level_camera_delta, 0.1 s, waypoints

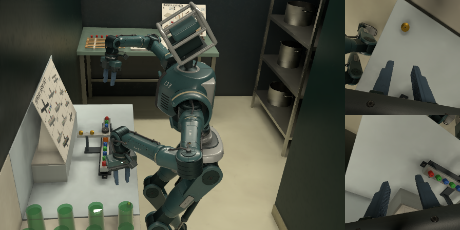R -280 828 1741, -10 99 -12, 76 0 -65, 44. L -141 957 1122, 1 100 1, -92 1 -40, 31. Base. Camera 1043, 3 50 87, 100 -6 0

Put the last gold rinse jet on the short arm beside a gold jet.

R500500500500501500500 L530529448499473500500 B499500500
